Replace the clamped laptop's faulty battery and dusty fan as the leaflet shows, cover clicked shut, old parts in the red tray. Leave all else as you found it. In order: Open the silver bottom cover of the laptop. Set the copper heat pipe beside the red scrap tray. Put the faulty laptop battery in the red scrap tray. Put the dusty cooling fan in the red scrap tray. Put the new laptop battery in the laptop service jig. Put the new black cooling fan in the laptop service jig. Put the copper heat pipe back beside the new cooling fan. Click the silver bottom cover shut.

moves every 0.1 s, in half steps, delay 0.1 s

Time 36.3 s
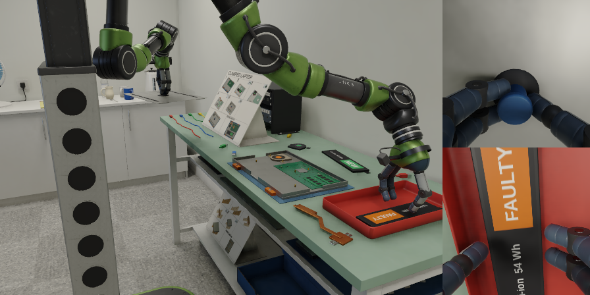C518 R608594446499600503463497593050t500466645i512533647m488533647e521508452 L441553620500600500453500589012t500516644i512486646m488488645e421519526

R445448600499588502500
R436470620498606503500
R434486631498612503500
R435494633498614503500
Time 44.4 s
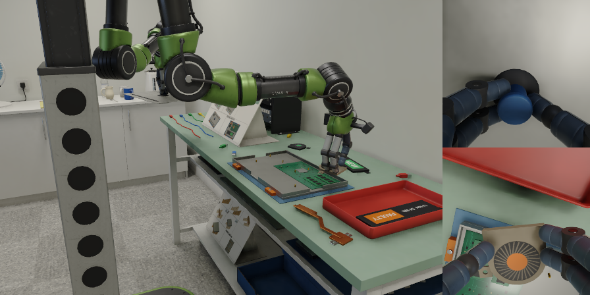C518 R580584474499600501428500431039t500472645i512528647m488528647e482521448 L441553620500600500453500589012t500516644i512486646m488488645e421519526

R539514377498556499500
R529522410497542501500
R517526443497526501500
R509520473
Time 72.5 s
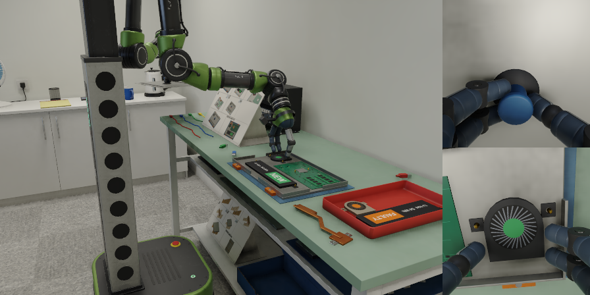C518 R553595548500600502462499592052t500464646i512533647m488533647e464522545 L431553718500600500454500589012t500516644i512487645m488488645e411519624

R487426426498476499500t500501500
R480460394497466501500
R478492381496462500500
R482518399496468500500
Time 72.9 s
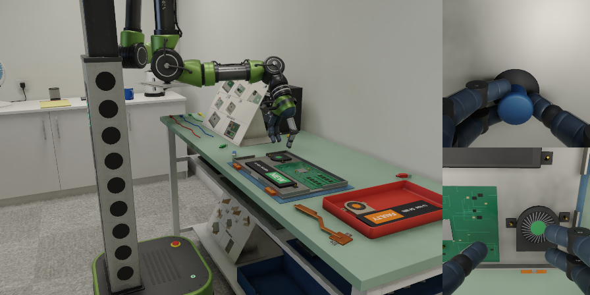C518 R552585539500600501453499588050t500466646i512533646m488533647e458522544 L431554718500600500454500589012t500516644i512487645m488488645e411519624

R488532433
R494530466498490499500
R498520487
hold
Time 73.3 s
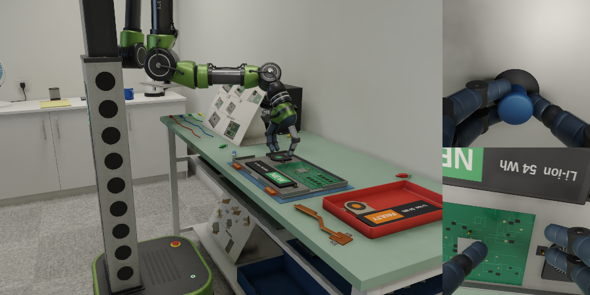C518 R550589526500600500441500581050t500466646i512533646m488533647e454522545 L431553718500600500454500589012t500516644i512487645m488488645e411519624

hold
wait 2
R498500499
R498502499
hold
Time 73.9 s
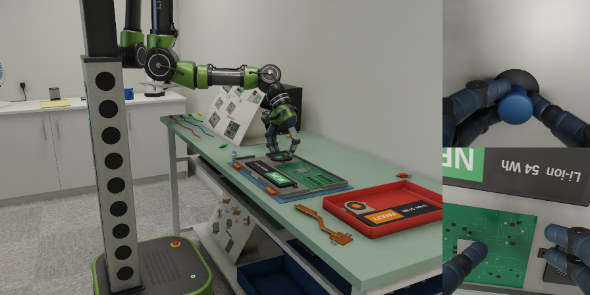C518 R550590526500600500440500580050t500466646i512533646m488533647e454522545 L431553718500600500454500589012t500516644i512487645m488488645e411519624

hold
hold
hold
B499496500
B497488500
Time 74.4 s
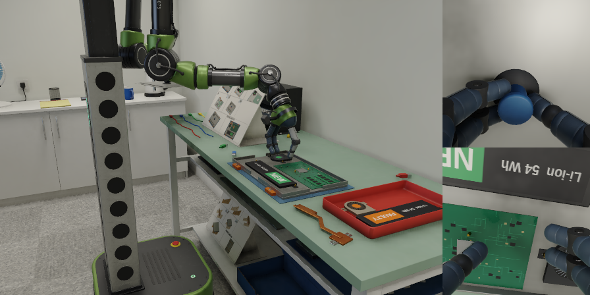C518 R550590525500600500440500580050t500466646i512533646m488533647e454522545 L431553718500600500454500589012t500516644i512487645m488488645e411519624

B494478500
B492469500
Lt500485494i500514494 B490460500
B488453500
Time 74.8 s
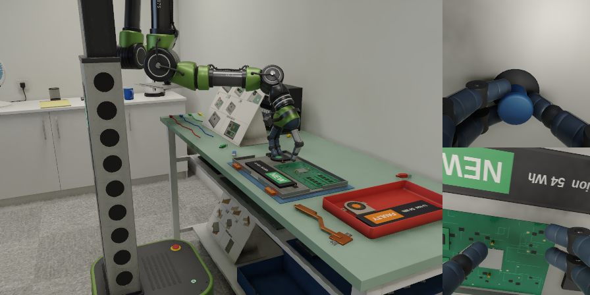C518 R551590516500600499440501580050t500466646i512533646m488533647e455522537 L432554708500600500454500589012t500516644i512487645m488488645e412519615

B486447499
B485442499
B484437500
B483434500
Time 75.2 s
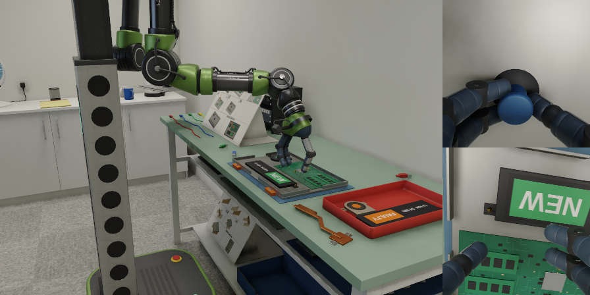C518 R555590492500600500440500580050t500466646i512533646m488533647e458522515 L436554685500600500454500589012t500516644i512487645m488488645e415519594

B483432499
B483431499
B483431500
B483433500
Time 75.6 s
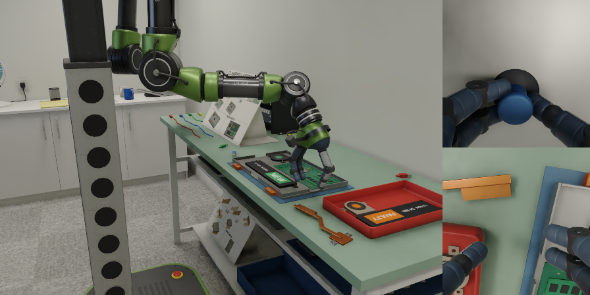C518 R559590462500600500441500580050t500466646i512533646m488533647e463522486 L441553655500600500454500589012t500516644i512487645m488488645e420519565

B483436500
B484441499
B486446499
B488452500
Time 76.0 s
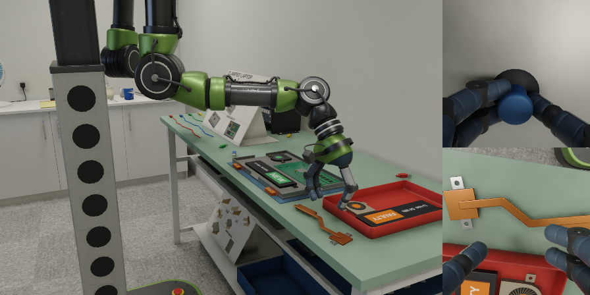C518 R563590435500600500441500581050t500466646i512533646m488533647e467522458 L445553628500600500454500589012t500516644i512487645m488488645e424519537

B490459500
B492468500
B494477500
B496486500
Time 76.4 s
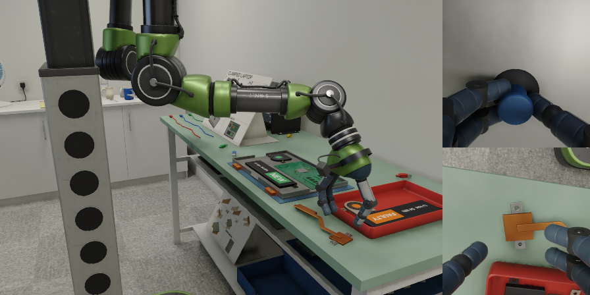C518 R565590419500600500441500581050t500466646i512533646m488533647e469522440 L447553611500600500454500589012t500516644i512487645m488488645e426519519

hold
hold
hold
hold
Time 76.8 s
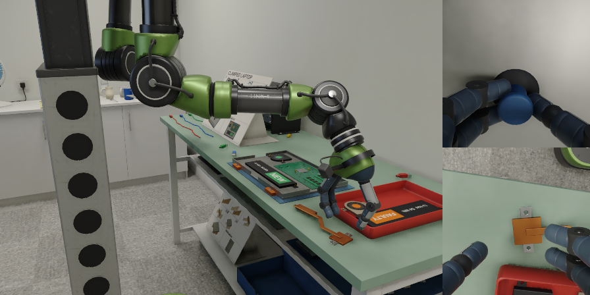C518 R565590417500600500441500581050t500466646i512533646m488533647e470522437 L447553610500600500454500589012t500516644i512487645m488488645e427519516

hold
hold
R499512502t500505500i500495500m500495500
R497524510
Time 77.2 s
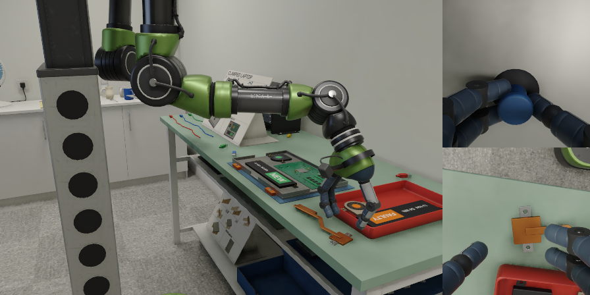C518 R565590417500600500441500581050t500466646i512533647m488533647e470522437 L447553610500600500454500589012t500516644i512487645m488488645e427519516

R496546519t500506500i500495500m500495500
R499558522500498500500t500501500i500499500m500499500
R499558518t500508498i500494499m500494499
R499546509t500502500i500497500m500497500
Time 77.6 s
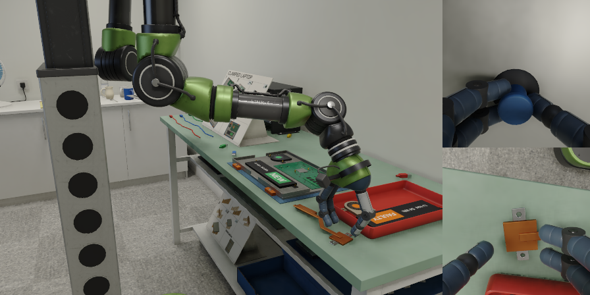C518 R565597420500600500440500580040t500471646i512528647m488528647e471522436 L447553610500600500454500589012t500516644i512487645m488488645e427519516

R498528503t500508498i500495499m500494499
Rt500499500i500500501m500500501
Rt500498500m500501500
hold
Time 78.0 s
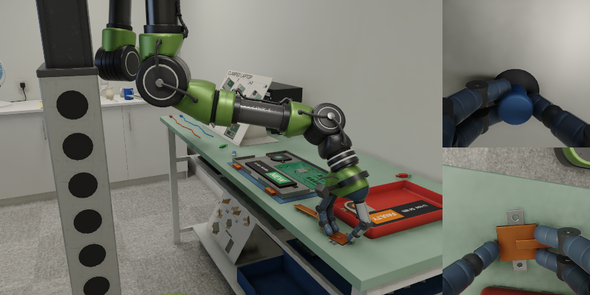C518 R565602420500600500440500580031t500476645i512524646m488524646e472522436 L447553610500600500454500589012t500516644i512487645m488488645e427519516

Rt500498501i500501500m500502500
hold
Rt500508501i500491500m500492501
Rt500512500i500488500m500489500
Rt500513500i500488500m500488500
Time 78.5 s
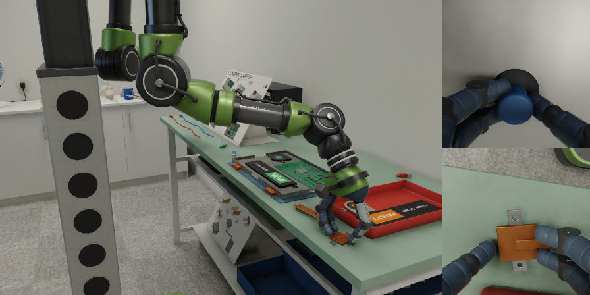C518 R565602421500600500440500580033t500474646i512524647m488524646e472522436 L447553610500600500454500589012t500516644i512487645m488488645e427519516

Rt500504498i500497499m500497499
Rt500507497i500495498m500495498
Rt500508496
R498500499t500509497i500494498m500495498
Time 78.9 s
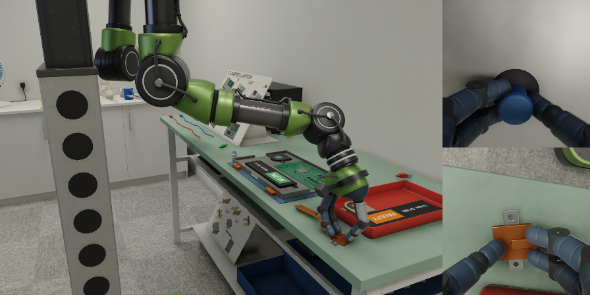C518 R565602421500600500440500580019t500481646i512517647m488517646e472522436 L447553610500600500454500589012t500516644i512487645m488488645e427519516

R498498499t500510497m500494498
R498494499t500511496i500493498m500493498
R498488499
R498484499t500512495i500491497m500492497
R498480499
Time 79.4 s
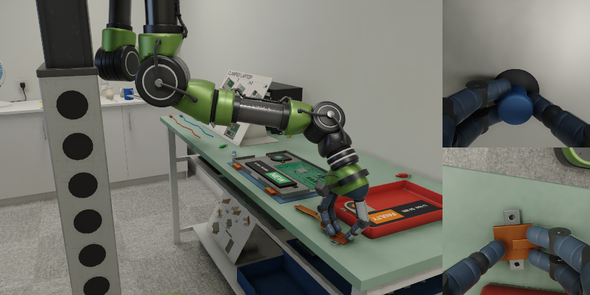C518 R565601420500600500440500580019t500482645i512518647m488518647e472522436 L447553610500600500454500589012t500516644i512487645m488488645e427519516

R498482499t500513495i500489496m500490496
hold
R498494499t500515494i500488495m500488495
hold
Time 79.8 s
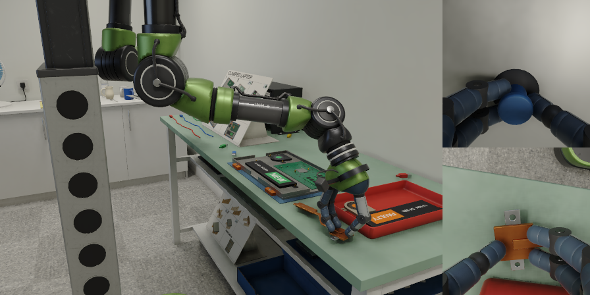C518 R565599420500600500440500580019t500482645i512518647m488518647e471522436 L447553610500600500454500589012t500516644i512487645m488488645e427519516

Rt500516494i500486495m500487495
Rt500517493m500486495
R498496499
R498484499t500519492i500484494m500485494
R499468502
R498442515502502501500t500520491i500483493m500483493
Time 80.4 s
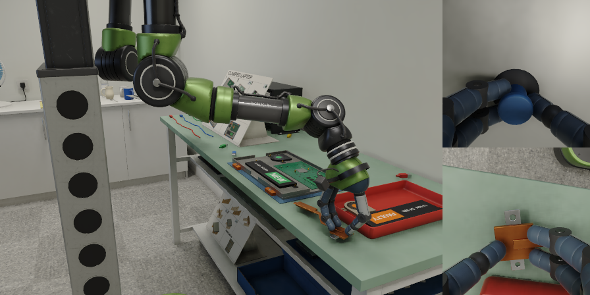C518 R565597420500600500440500580019t500482645i512518647m488518647e471522436 L447553610500600500454500589012t500516644i512487645m488488645e427519516

R499424534
R499426571502506501500t500522490i500482493m500482493
R499444606500508500500
R498468632500510500500t500523489i500480492m500481492
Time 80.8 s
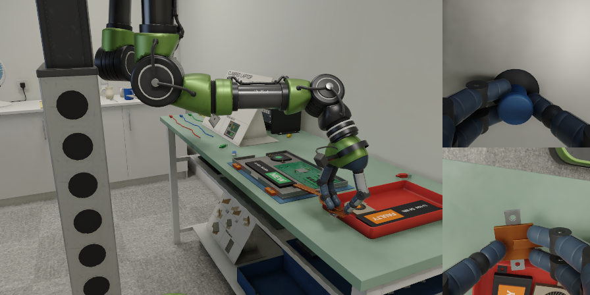C518 R565588425500600500441500581019t500482645i512518647m488518647e469522436 L447553610500600500454500589012t500516644i512487645m488488645e427519516

R498484644500510500500
R498494649502512501500t500524488i500479491m500479491
R497498650502512501500
R497498650502512501500t500526487i500478490m500478491
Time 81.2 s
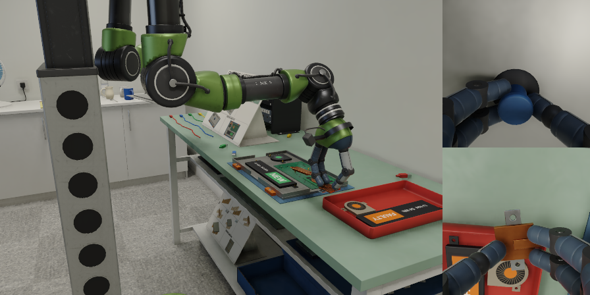C518 R565584450500600499447501585019t500482645i512518647m488518647e474522435 L447553610500600500454500589012t500516644i512487645m488488645e427519516

R497498650502512501500
R497498650502512501500t500527486i500477490m500477490
R497500650502510501500
R498500651502510501500
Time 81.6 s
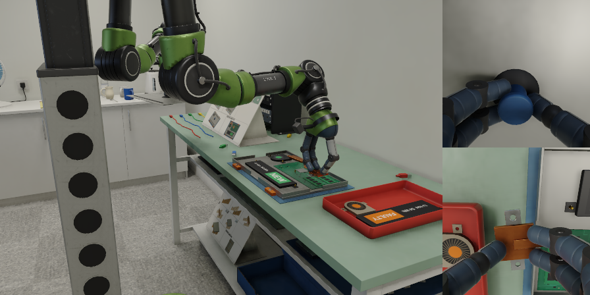C518 R565584474500600499452501588019t500483645i512518647m488518647e484522441 L447553610500600500454500589012t500516644i512487645m488488645e427519516

R497500650502510501500
R498502649502512501500
R497510646502512501500
R499528631502510501500
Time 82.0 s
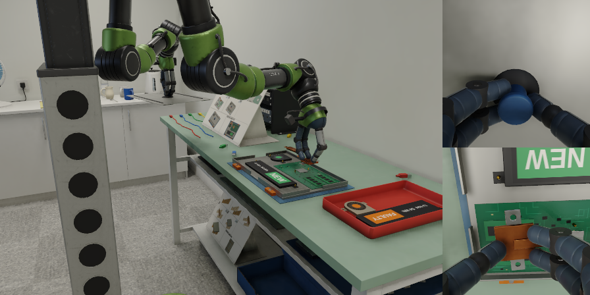C518 R565584499500600499458501591019t500483645i512518647m488518647e495519453 L447553610500600500454500589012t500516644i512487645m488488645e427519516

R497544609503508499500
R497550570
R498544536
R497530512
